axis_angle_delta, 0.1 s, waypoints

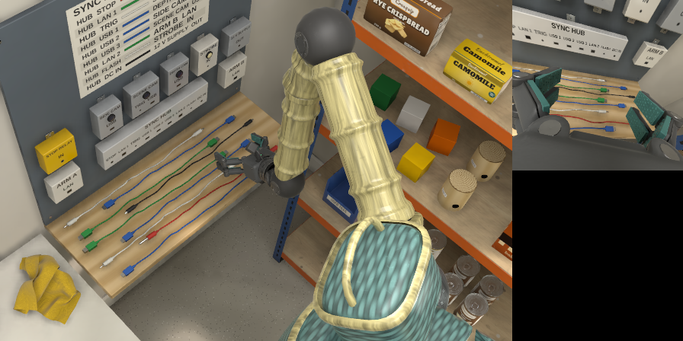R 664 -421 208, 87 -18 -46, -22 -98 -2, 112. Base. Camera 41 466 1696, 30 -48 -82, -76 -65 11

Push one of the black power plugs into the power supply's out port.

position: -0.3 -0.6 0.2; rotation: -0.85 -0.45 -0.27 1.8
base: 0.0 0.0 0.1
